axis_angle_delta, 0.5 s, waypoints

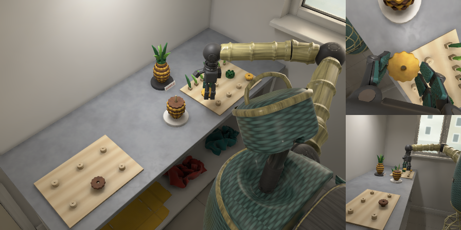R 636 -410 905, -1 1 -100, 75 -66 -1, 69. Base. Camera -132 499 1997, 51 -45 -73, -66 -75 -1

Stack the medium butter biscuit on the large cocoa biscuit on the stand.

position: 5.6 15.0 7.4; rotation: 0.11 0.01 0.99 4.8; gripper: 6.6
base: 0.0 0.0 0.0
